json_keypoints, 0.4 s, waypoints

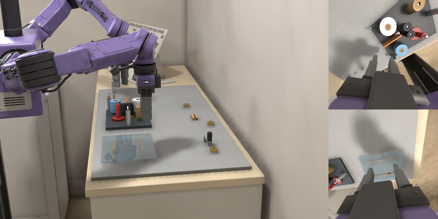R 443 -343 143, 0 0 -100, -10 -99 0, 58. L 418 69 131, 0 -1 -100, -78 -62 0, 34. Base. Camera 230 -1585 574, 20 93 -32, 98 -22 -2
{"right": {"points": [442.9, -342.8, 263.1, 447.3, -304.0, 143.1, 439.4, -381.3, 143.0]}, "left": {"points": [417.3, 69.9, 250.9, 396.7, 52.4, 131.0, 438.8, 85.8, 130.9]}, "base": [0.0, 0.0, 0.000]}

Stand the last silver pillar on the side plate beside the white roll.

{"right": {"points": [442.7, -342.4, 263.5, 447.1, -303.8, 143.5, 439.3, -381.1, 143.5]}, "left": {"points": [417.6, 235.3, 239.8, 393.6, 224.2, 119.8, 442.1, 246.9, 119.9]}}
